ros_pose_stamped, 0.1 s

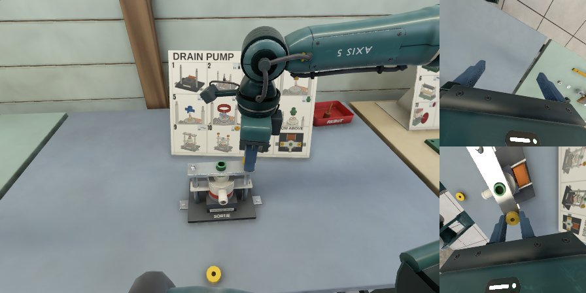R 393 -166 951, 0 0 -100, 93 -38 0, 27. L 401 348 1015, 0 0 -100, 0 100 0, 110. Base. Head -16 42. Camera 109 -23 1265, 72 -20 -67, -27 -96 0
right_pose: {position: {x: 0.3928, y: -0.1658, z: 0.9513}, orientation: {x: -0.831, y: -0.557, z: 0.000, w: 0.002}}
right_gripper: {position: 0.0267}
left_pose: {position: {x: 0.4010, y: 0.3478, z: 1.0145}, orientation: {x: 0.000, y: 1.000, z: 0.000, w: 0.001}}
left_gripper: {position: 0.1100}
base: {forward: 0.0000, left: 0.0000, turn_left: 0.000}
head: {pan: -0.274, tilt: 0.729}

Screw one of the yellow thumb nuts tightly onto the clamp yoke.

right_pose: {position: {x: 0.3947, y: -0.1664, z: 0.9493}, orientation: {x: -0.936, y: -0.352, z: -0.001, w: 0.002}}
right_gripper: {position: 0.0000}
left_pose: {position: {x: 0.4015, y: 0.3479, z: 1.0142}, orientation: {x: 0.000, y: 1.000, z: 0.000, w: 0.000}}
base: {forward: 0.0001, left: 0.0000, turn_left: 0.000}
